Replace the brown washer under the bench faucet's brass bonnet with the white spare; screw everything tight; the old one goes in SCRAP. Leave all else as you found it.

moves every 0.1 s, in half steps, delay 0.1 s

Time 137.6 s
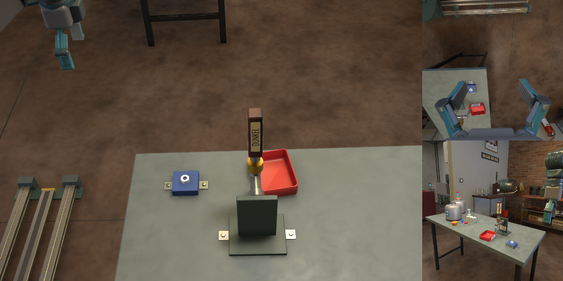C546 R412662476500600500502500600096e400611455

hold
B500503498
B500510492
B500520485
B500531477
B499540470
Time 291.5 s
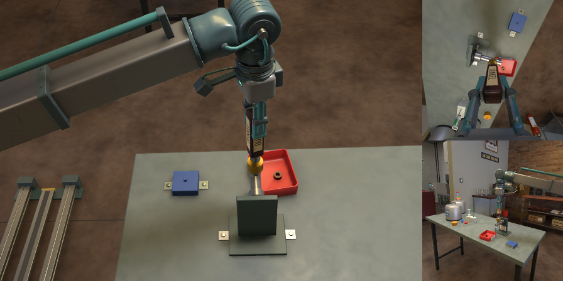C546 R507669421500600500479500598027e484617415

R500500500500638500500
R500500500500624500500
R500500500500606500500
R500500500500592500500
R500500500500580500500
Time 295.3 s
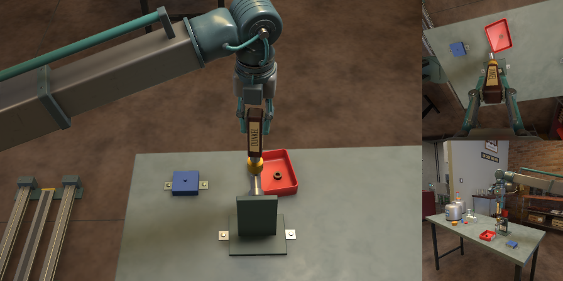C546 R508669421500600500598500481027e484617415

R500500500500526500500
hold
hold
hold
R499500498500520500536
hold
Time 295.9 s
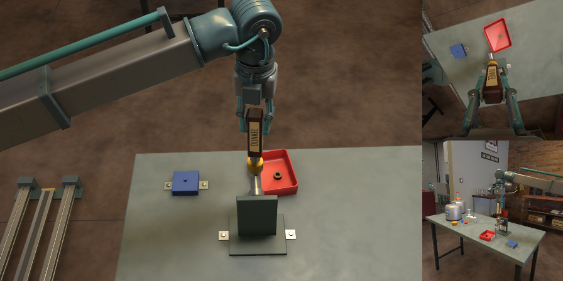C546 R508669421500600500597500477028e484617415

hold
hold
hold
hold
hold
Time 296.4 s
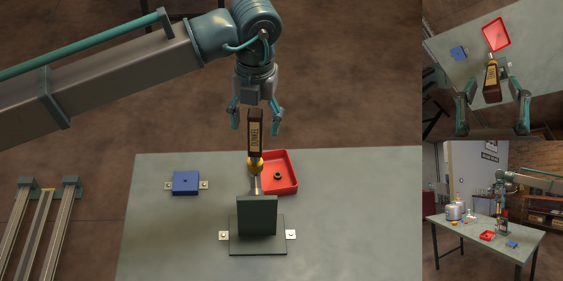C546 R507669421500600500595500470064e484617415

hold
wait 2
R500482500
R500462500
R500438500
R500426500
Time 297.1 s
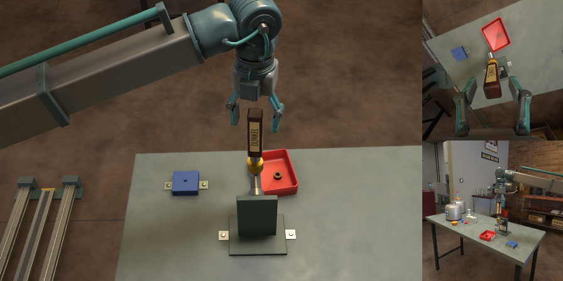C546 R507665421500600500595500469064e484615415

R500428500
R492438498
R470452493
R448462487500500500532
R428472483
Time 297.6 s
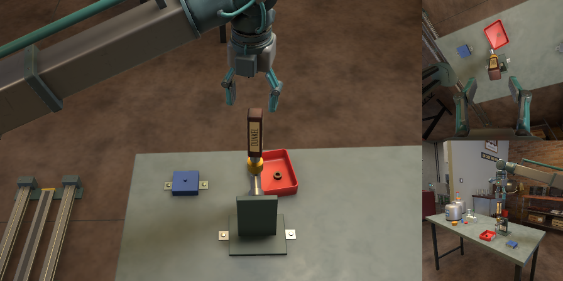C546 R505652420500600500595500469064e483603415

R420480481
R431488484
R448492487
R470496493
hold
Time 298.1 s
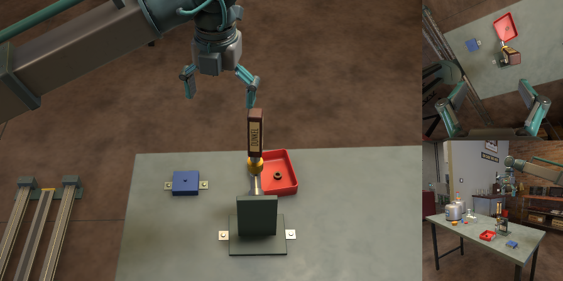C546 R492649417500600500595500469096e469600412

hold
hold
hold
hold
hold
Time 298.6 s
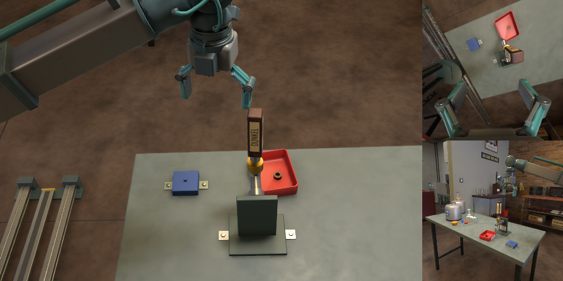C546 R490649417500600500595500469096e467600411

hold
hold
hold
hold
hold
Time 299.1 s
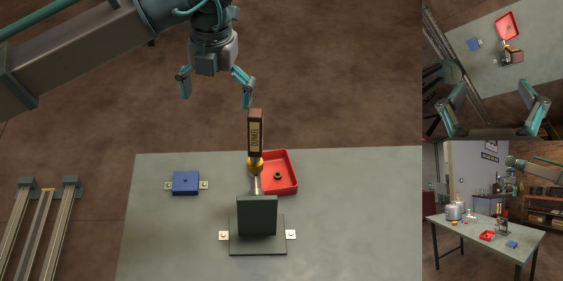C546 R490649417500600500595500469096e468600411

done
